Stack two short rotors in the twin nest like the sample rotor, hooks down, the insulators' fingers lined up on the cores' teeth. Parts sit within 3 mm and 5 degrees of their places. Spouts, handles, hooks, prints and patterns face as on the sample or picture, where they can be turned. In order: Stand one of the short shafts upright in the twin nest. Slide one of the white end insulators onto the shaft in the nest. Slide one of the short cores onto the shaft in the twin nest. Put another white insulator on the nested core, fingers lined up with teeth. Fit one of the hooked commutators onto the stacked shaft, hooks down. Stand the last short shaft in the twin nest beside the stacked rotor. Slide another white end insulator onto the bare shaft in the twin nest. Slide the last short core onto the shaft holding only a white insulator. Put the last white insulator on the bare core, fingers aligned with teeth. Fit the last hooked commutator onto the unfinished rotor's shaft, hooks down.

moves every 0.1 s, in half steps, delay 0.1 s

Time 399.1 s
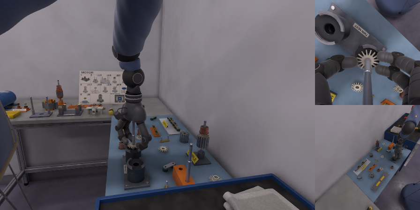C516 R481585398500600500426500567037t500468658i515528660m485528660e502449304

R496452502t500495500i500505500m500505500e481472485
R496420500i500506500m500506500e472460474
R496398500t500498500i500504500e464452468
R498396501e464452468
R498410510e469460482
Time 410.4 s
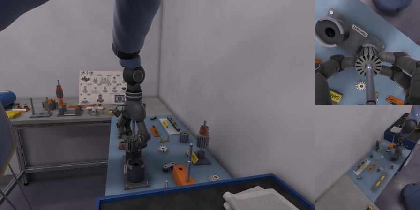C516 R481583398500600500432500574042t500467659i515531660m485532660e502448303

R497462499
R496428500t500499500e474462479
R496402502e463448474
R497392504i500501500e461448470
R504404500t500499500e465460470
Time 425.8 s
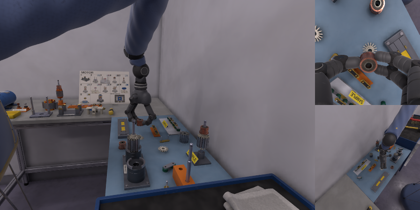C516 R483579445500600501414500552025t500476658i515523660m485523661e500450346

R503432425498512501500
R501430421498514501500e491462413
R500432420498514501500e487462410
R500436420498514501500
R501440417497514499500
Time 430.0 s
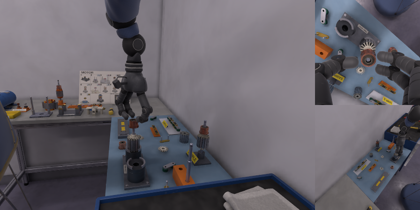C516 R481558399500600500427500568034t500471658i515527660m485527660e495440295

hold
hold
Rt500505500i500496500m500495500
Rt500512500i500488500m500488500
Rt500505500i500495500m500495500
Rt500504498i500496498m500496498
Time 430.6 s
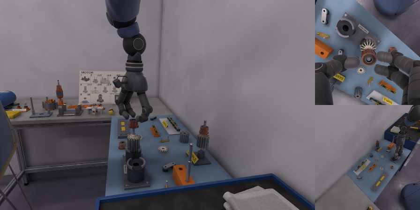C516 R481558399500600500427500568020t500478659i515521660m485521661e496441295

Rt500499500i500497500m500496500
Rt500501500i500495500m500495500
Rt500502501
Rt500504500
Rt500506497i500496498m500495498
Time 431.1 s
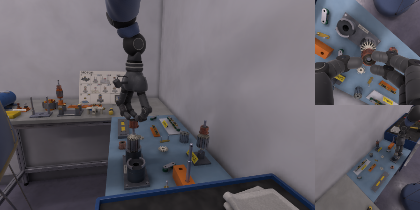C516 R481558399500600500427500568013t500480659i515516660m485515660e496441295

Rt500513492i500489494m500489494
R496500500t500501499i500498499m500498499
R496512500t500497503i500503502m500504502e504506500
R498526501e509512505
R498542501t500497503e517524507
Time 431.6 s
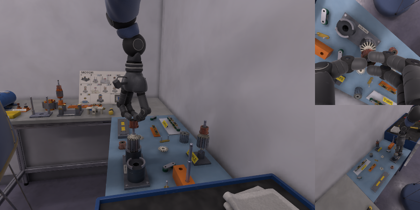C516 R481559399500600500427500568002t500486655i515511657m485511657e496440296

R498562501t500496505i500504504m500505504e526538512
R498568501i500505505m500507505e527540514
R498558501t500496506i500506506m500508506e521534512
R498542501t500495506i500507507
Rt500494507i500508507m500509507
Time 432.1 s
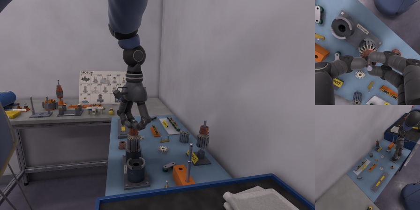C516 R481567399500600500427500568003t500486655i515512656m485511656e499445298

Rt500494508i500508508m500510508
Rt500493508i500509509m500511508
R498530501t500487508i500516509m500517508
R498516501t500483509i500519510m500520509
R498502501t500481509i500521510m500522509
R496498500t500484508i500518508m500519507
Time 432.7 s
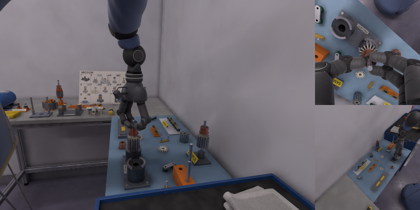C516 R481566399500600500427500568015t500480658i515518659m485519659e498445297

R496490500t500495501i500515506
R496462500t500506496e486480489
R504434494t500509495i500501500m500495498e475468477
R528434475i500490496m500488496e476478452
R557458454i500489494m500488495e486500436
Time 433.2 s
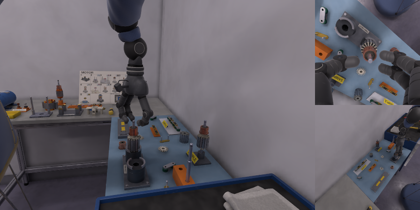C516 R483557398500600500427500568033t500476660i515532665m485531664e494439292

R579480439i500492496e493516428
R588490434i500496498e494522429
R587496433e492524435
R585498433m500499500e493524441
R587500433e495524445
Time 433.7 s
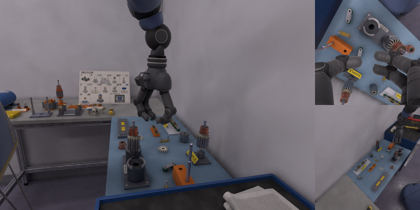C516 R505553381499600501427499568022t500478659i515522660m485522660e492444273

R586502435e496524451
R579504439498500496500e496524460
R569504446e497522468
R550504462e498514479
R532502475
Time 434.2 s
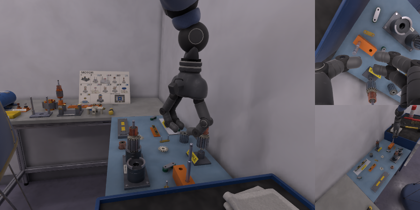C516 R526555364499600501427499568021t500478659i515521660m485521660e490450263

R513500489
R502498499
hold
hold
hold
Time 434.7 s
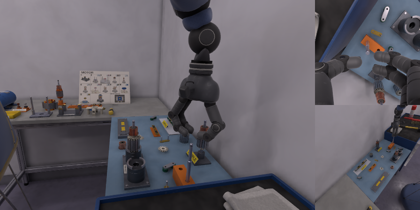C516 R529555362500600500427500568021t500478659i515521660m485521660e490450262

hold
hold
R496496502
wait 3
R496506500t500502499i500498499m500498499
R496518500t500509495i500492496m500492496
R498534501t500503498i500497499m500497499
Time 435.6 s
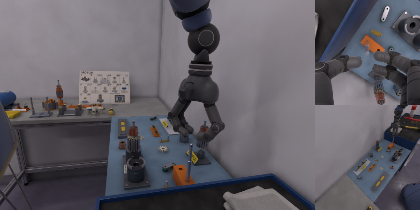C516 R529557362500600500427500568016t500480658i515519659m485519659e491451262

R500542500t500510495i500492497m500492497
R498544501t500499501i500500501m500500501
R497538499t500506498i500494498m500495498e511520499
R496526500t500494504i500504503m500504503
R496514502i500504502
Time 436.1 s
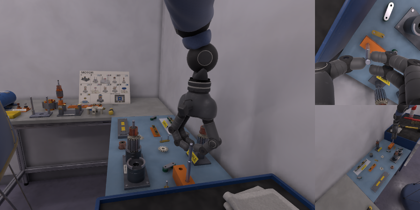C516 R529568362500600500427500568005t500486655i515514658m485514658e494455263

R496506502
Ri500502501
hold
hold
hold
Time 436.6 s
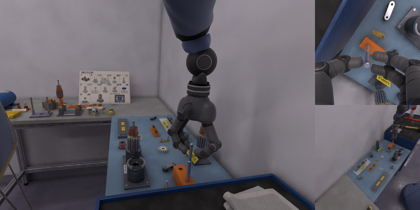C516 R529569362500600500427500568015t500480659i515518660m485518660e494456263

Rt500506500i500495500m500495500
hold
Ri500495500m500495500
Rt500504500i500495500m500495500
Rt500503500i500495500m500495500
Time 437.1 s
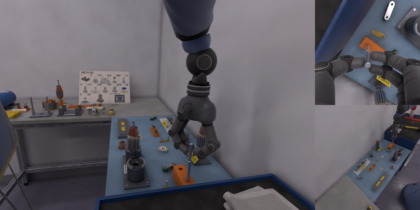C516 R529569362500600500427500568004t500486659i515513660m485512660e494456263

Rt500498500i500500499m500495500
Rt500500499i500499499m500500499
Rt500502498i500497498m500500499
Rt500505497i500496498m500499498
hold
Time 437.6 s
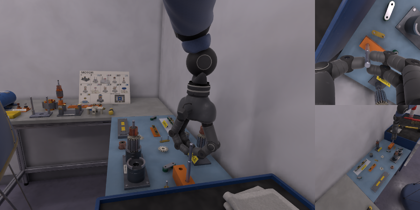C516 R529569362500600500427500568001t500487658i515512660m485509659e494456263

Ri500495498m500498499
Rt500504498
hold
Rm500499500
hold
R497492499
R497480499
R498462501
R496438502
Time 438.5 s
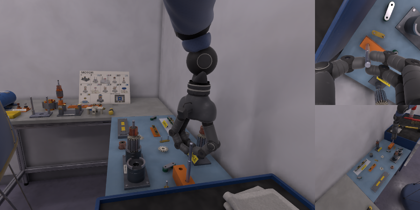C516 R529567362500600500427500568000t500487658i515512660m485506658e493455262

R493428504500498500500e482470500
R481438507500494500500
R461454512498488501500
R431462523498480501500
R409466532500474500500
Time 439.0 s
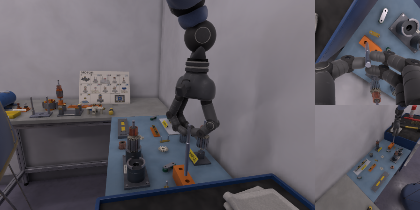C516 R524552364500600500423500563000t500487658i515512661m485506658e489447262

R397472535500472500500e489476510
R395478536500472500500e490472516
R399488534498474501500e494476519
R408496530499478503500e499488516
R426502526502480504500e502496513
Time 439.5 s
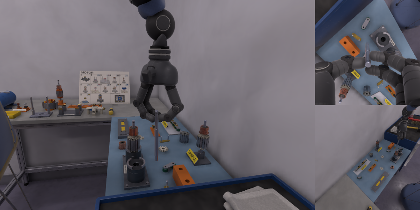C516 R498547373501600499410502543000t500487658i515512661m485506658e486440267

R444506518501486502500
R461508512501492502500
R474508511
Rt500504498i500494497m500499500
R494498501
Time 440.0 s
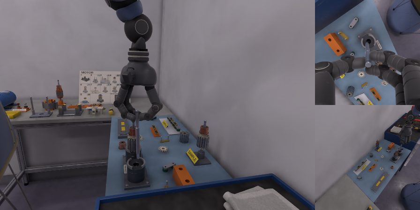C516 R487550376500600500406500535000t500487658i515512661m485506658e487439270

hold
hold
R496502500
R496510500
R495516498
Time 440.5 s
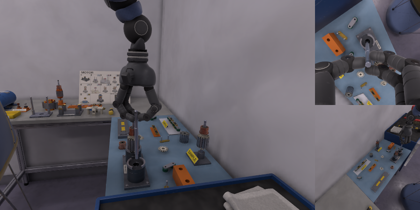C516 R487550376500600500406500535000t500487658i515512661m485506658e488440270

R496518500
R496518500
R498516501
R498520501e505510502
R496528502
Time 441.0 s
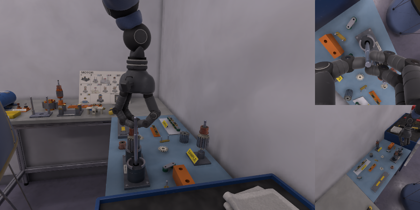C516 R486556376500600500406500535000t500487658i515512661m485506658e490443271

R496540502
R497548499
R497542499
R496530502
R496514502
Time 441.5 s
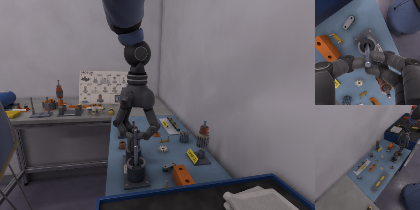C516 R487567376500600500406500535000t500487658i515512661m485506658e494448273

hold
hold
Ri500493496
R498500501t500503499i500494498
R496502502t500501500i500498499
Rt500499500i500501500m500501500
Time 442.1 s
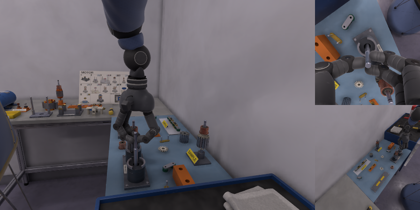C516 R486568376500600500406500535000t500487658i515512661m485506658e494449273

Rt500498500i500502500m500503500
R498490501t500496500i500504500m500504500
R498472501t500495500i500505500m500505500e488486490
R498452501t500488500i500511500m500515501
R500438509t500482501i500518499m500523501
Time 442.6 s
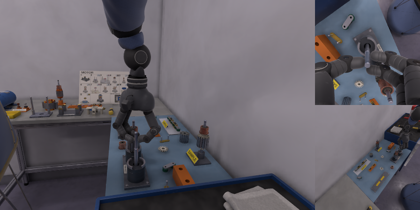C516 R487565376500600500406500535009t500482659i515517661m485510658e492446272

R507434523t500483502i500516500m500521502
R526446552e496470542
R542464582i500504500e508472574
R549486599t500499500e519486593
R550502600t500501498m500501500e523498596
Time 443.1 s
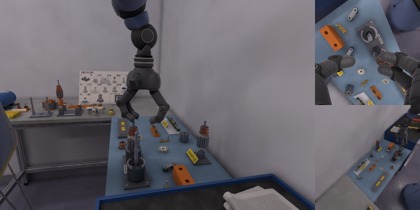C516 R493553389500600500406500535047t500464660i515534660m485533660e492438286

R549520594t500501498m500501500e526510594
R547536591e530520592
R541558583e534534586
R536574574e534546579
R528590557e536556565
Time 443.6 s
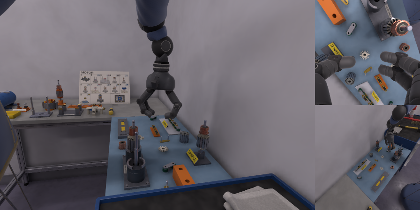C516 R506562413499600499406500535047t500465658i515534660m485534660e499444311

R521598543e535560554
R513598527e533562540
R505590515e528558526
R500566504502502499500e522546514
R498542501e516532505
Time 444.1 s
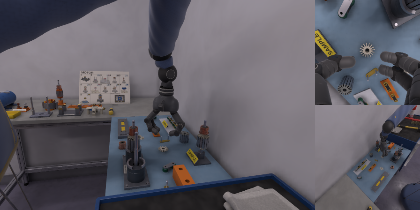C516 R511587421499600499406500535047t500465658i515534660m485534660e507457322

R497520499
hold
hold
hold
R498510501
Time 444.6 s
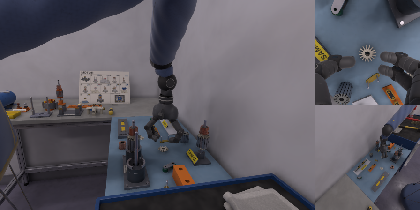C516 R511591421500600500406500535047t500465658i515534660m485534660e508459322

R498522501
R498536501
R498540501
R498534501
R497520499
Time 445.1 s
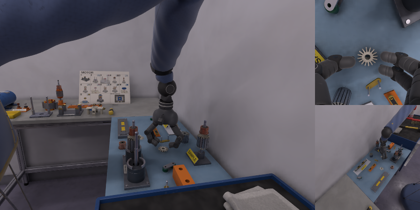C516 R511599421499600500406500535047t500465658i515534660m485534660e510465324

R497506499
hold
hold
Rt500503500i500496500m500496500
Rt500504500i500495500m500495500
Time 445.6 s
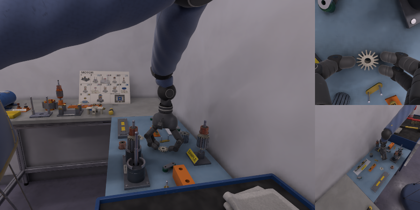C516 R511601421500600500406500535046t500465658i515533660m485533660e510465324

Ri500495500m500495500
Rt500506500i500495500m500495500
Ri500495500m500495500
Rt500499500i500499500m500499500
Rt500501499i500498499m500498499
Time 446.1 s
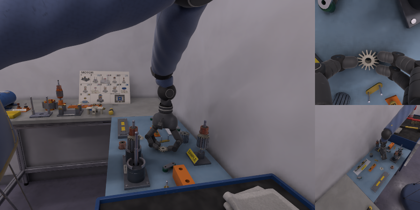C516 R511601421500600500406500535036t500470659i515528661m485528661e510465324

Rt500503498i500497498m500497498
Rt500503499i500498499m500498499
Rt500504499i500497499m500497499
Rt500505498
Ri500496499m500496499
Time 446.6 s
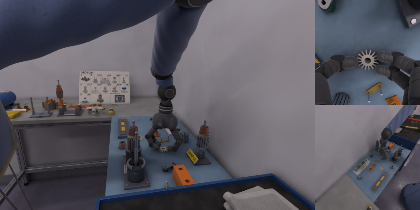C516 R511601421500600500406500535035t500469659i515527660m485527660e510465324

Rt500506498
R498494501i500495499m500495499
R498478501e495486498
R495456498
R489426487
R482406473
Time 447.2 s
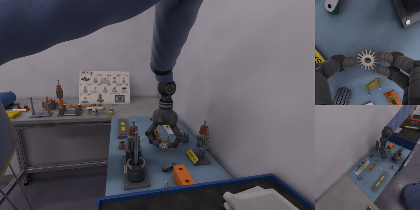C516 R511593420500600500407500536035t500469659i515527660m485527660e508460321

R478398464t500507497m500495498e473444446
R473400460t500508496i500495498e469442446
R470404452i500494498m500494498
R468408449498498501500t500509496
R465412442
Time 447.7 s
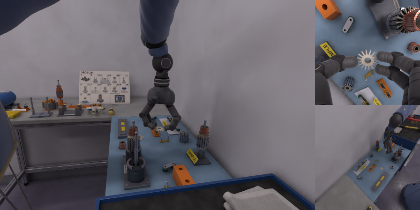C516 R504567408500600501406500535035t500469659i515527660m485527660e500445305

R459418435e466462426
R455432426e464468418
R452444421e466480414
R454466420498500501500e475496417
R457484427e480504427
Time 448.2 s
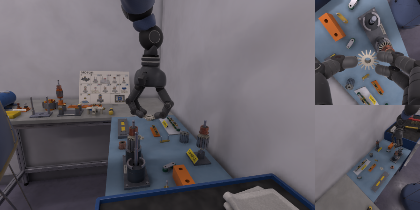C516 R493551389501600501406500535035t500469659i515527660m485527660e491438282

R467496447
R477502467
R488502486t500508496i500495498m500495498
Rt500506496i500496498m500496498
hold
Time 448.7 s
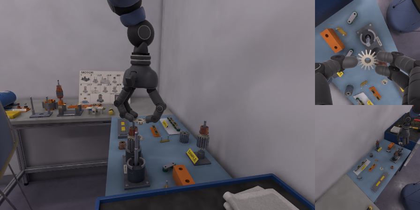C516 R489552380500600500406500535035t500470659i515527660m485527660e489440274

Rt500506497
R495498498
R492500488
R489502477499500498500
R488504475499502498500
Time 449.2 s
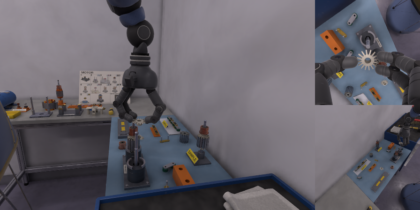C516 R488552378500600500406500535035t500469659i515527660m485527660e488440272

R489506478
R491508487
R494510492
R496512497
R497514499
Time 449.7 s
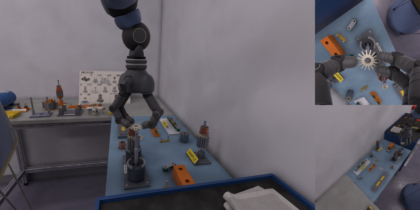C516 R486555374501600500406501535035t500469659i515527660m485527660e489443269

R496520500500502500500
R496528500e509514500
R496544500t500507497m500495499
R496560500i500495499
R498572501
